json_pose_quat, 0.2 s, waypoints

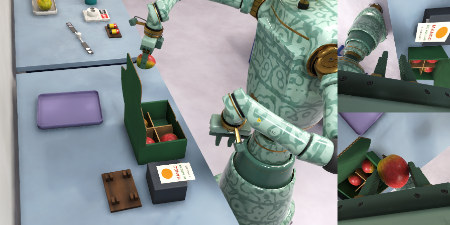R 551 -182 1037, 14 -8 -99, -48 -88 1, 63. L 417 290 1026, -11 -32 -94, 94 -34 0, 26. Base. Camera 888 1059 1822, -27 -73 -62, -96 27 9
{"right": {"position": [0.551, -0.182, 1.037], "rotation": [0.023, 0.966, -0.244, 0.079], "gripper": 0.063}, "left": {"position": [0.417, 0.290, 1.026], "rotation": [0.098, 0.806, 0.567, -0.139], "gripper": 0.026}, "base": [0.000, 0.000, 0.000]}

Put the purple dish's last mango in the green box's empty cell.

{"right": {"position": [0.539, -0.133, 1.000], "rotation": [0.012, 0.985, -0.155, 0.079], "gripper": 0.060}, "left": {"position": [0.417, 0.291, 1.027]}, "base": [0.000, 0.000, -0.001]}
